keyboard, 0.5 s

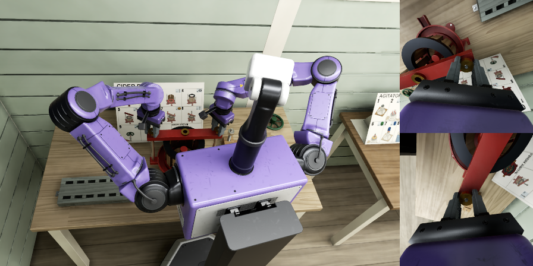R 162 927 769, 0 100 0, -65 1 76, 29. L -106 926 738, 0 100 0, -91 0 41, 29. Base. Camera 1198, 7 78 63, 100 -9 0

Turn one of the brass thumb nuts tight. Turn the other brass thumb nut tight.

R> i1 e55 x28 L> w1 e58 x28
